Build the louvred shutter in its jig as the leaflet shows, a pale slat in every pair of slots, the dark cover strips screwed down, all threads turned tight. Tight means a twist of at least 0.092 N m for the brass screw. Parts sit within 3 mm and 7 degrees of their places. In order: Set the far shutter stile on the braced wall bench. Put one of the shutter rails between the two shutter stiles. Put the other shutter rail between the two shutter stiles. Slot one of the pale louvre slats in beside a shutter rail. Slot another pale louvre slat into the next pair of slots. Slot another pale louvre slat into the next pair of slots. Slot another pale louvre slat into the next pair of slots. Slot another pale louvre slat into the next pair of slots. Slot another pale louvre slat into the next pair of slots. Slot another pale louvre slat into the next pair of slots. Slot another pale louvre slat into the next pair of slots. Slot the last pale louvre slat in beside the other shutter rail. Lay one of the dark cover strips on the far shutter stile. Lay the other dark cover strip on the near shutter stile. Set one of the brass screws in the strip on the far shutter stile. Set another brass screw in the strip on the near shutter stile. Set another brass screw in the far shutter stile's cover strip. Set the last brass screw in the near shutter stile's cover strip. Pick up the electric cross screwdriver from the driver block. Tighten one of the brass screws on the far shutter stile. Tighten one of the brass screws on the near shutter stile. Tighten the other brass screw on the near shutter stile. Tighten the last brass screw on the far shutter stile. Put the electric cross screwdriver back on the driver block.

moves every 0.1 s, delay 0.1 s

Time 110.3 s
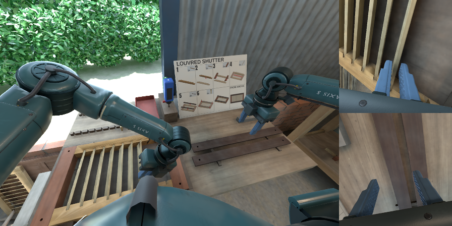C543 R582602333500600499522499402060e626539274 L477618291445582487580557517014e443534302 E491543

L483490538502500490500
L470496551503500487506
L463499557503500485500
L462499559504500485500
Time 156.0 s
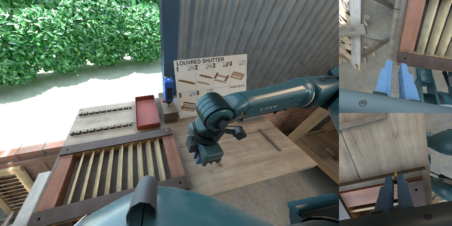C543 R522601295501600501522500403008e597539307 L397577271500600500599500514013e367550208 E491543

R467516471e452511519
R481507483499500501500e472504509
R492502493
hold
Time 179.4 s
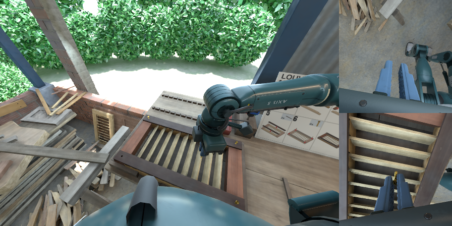C543 R526599303501600500505500400008e599536306 L397576271500600500599500514013e367549208 E491543

R428500504
R428500504
R428501504499500500500
R428501504
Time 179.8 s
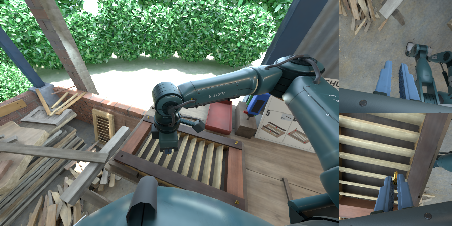C543 R497599305501600500505499400008e569537318 L397576271500600500599500514013e367549208 E491543

R428501504
R432510505
R439520504
R457518503
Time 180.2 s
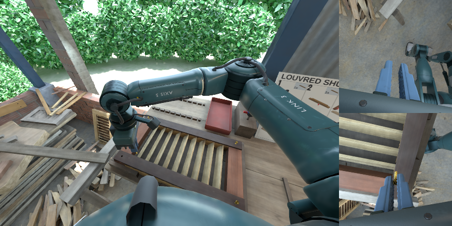C543 R468600308502600499505498400008e541539318 L397576271500600500599500514013e367549208 E491543

R475508502
R490502501
hold
hold
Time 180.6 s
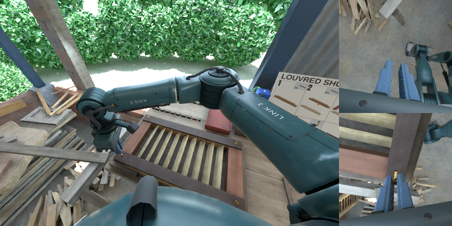C543 R455605309501600499505499400008e529542314 L397576271500600500599500514013e367549208 E491543

hold
hold
R500502500502500502500
R500503500504500504500
R500504500
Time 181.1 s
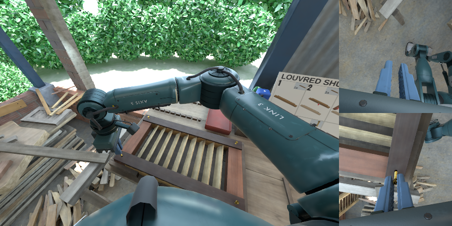C543 R455605309499600501505501400008e529542315 L397576271501600500599500514013e367549208 E491543

R500504500
R500505500
R500505499
R500505499
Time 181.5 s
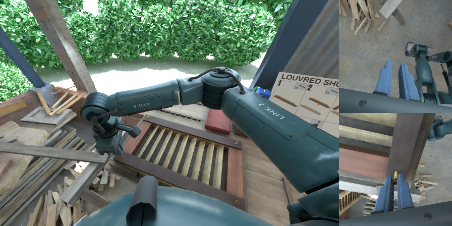C543 R456607309497600503505503400008e530543315 L397576271501600500599500514013e367549208 E491543

R499505499
R499505500
R500506500
R500506500
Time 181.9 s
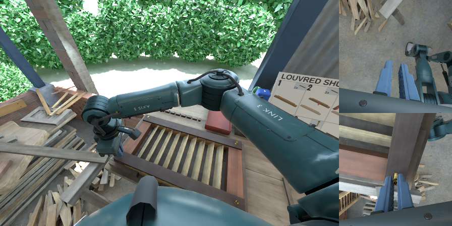C543 R455609309497600503505503400008e530544315 L397576271500600500599500514013e367549208 E491543

R500506500
R500506500
R500505500
R500503500
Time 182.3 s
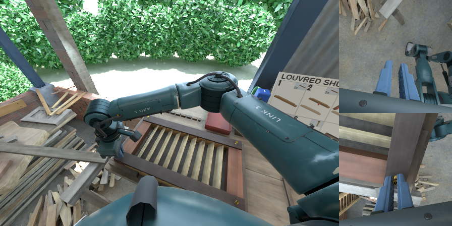C543 R455612309497600503505503400008e530545315 L397576271500600500599500514013e367549208 E491543

hold
hold
hold
R500500501501500500510
hold
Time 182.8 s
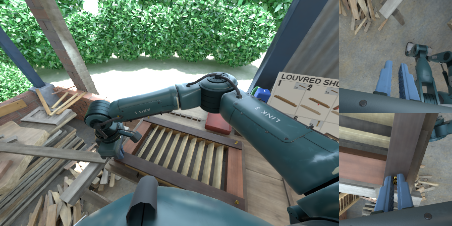C543 R455612308497600502505503400008e530546315 L397576271500600500599500514013e367549208 E491543

hold
hold
R500495499
R500486499
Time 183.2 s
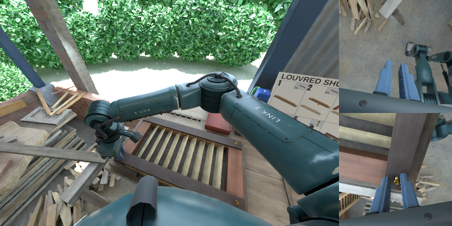C543 R455612309497600503505504400018e530545315 L397576271500600500599500514013e367549208 E491543

R504477501
R511473504499501500500
R525474508499503500500
R542478513500504500500
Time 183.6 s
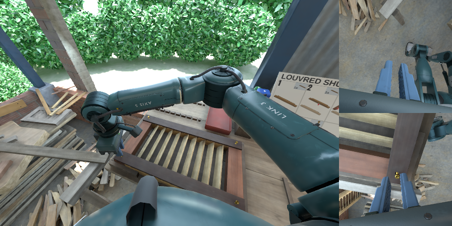C543 R457604309497600503505503400018e532541316 L397576271501600500599500514013e367549208 E491543

R555481518500505500540
R562481520499506499540
R565481521499506499540
R565481520499505499500
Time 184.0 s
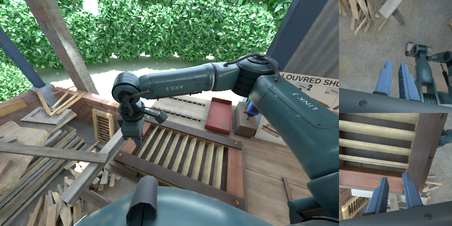C543 R478596315497600503497503400029e553536319 L397576271501600500599499514013e367549208 E491543

R565481520499505499500
R566481521499506499500
R566481521499506499500
R566481521499506499500e555492475
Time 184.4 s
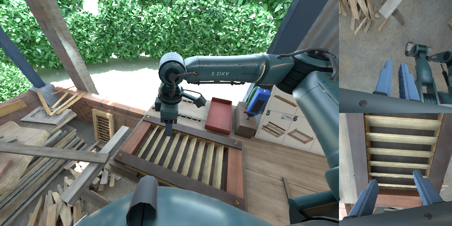C543 R505588323498600502490502401060e580533315 L397576271501600500599499514013e367549208 E491543

R565481520499506498500
R565481520500506498500
R565481520500506499500
R566480520499506499500
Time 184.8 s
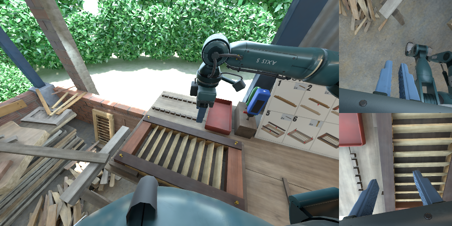C543 R532580331499600501481501402060e601531304 L397576271501600500599499514013e367549208 E491543

R566480520499506499500
R565481520499505499500
R565481521500506499500
R565481521500506499500e515496480
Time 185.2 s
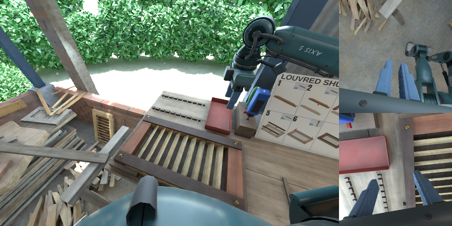C543 R559572339499600500473500404060e615532292 L397576271501600500599499514013e367549208 E491543

R563484519499506499500
R558490518499505499500
R547496515500504499500
R530498510500503499500
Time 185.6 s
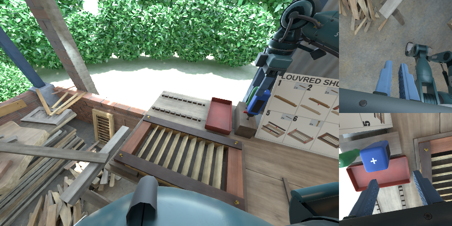C543 R585565347499600499465499406060e620531285 L397576271501600500599500514013e367549208 E491543

R515498505
hold
hold
hold
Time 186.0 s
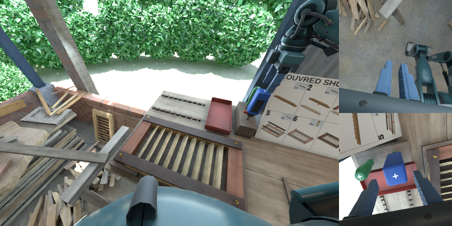C543 R593564350500600499463499407060e620531284 L397576271501600500599500514013e367549208 E491543

R500503501
R500507501
R500516500
R500525500
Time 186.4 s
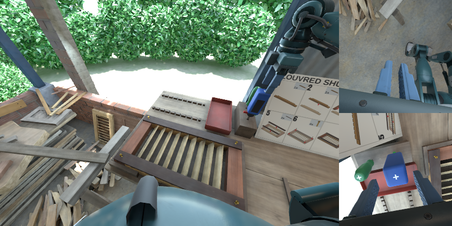C543 R593567350500600499463500407060e621532284 L397576271500600500599500514013e367549208 E491543

R500533500
R500537500
R500535500
R500530500
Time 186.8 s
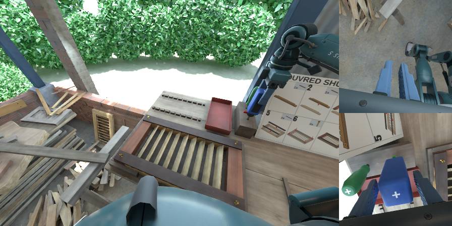C543 R593580350500600499463499407060e622535282 L397576271500600500599500514013e367549208 E491543

R500520500
R500511500500500500460
R500504500500500500460
R500501500500500500460
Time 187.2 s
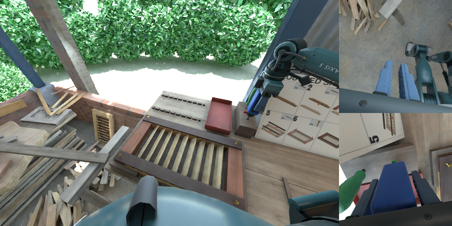C543 R593587350500600499463499407051e622538282 L397576271500600500599500514013e367549208 E491543

R500500500500500500460
R500500500501500500490
R500500500501500500490
R500499501500500500490
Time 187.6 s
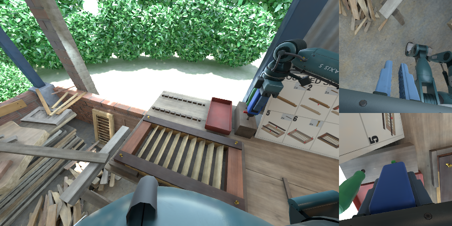C543 R593587349500600500463500407042e622538282 L397576271500600500599500514013e367549208 E491543

R500497501
R500493500
R500483500
R500474500
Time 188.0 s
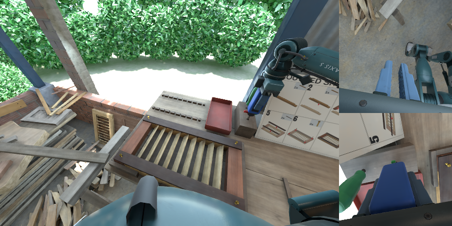C543 R593586349500600499463499407042e622538282 L397576271500600500599500514013e367549208 E491543

R499469501
R499466501e497489503
R495464501e495486505
R487466501
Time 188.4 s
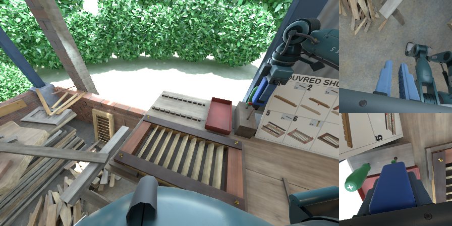C543 R593573350501600499463500407042e621535283 L397576271500600500599500514013e367549208 E491543

R469478502
R451492503
R438501504
R432501505
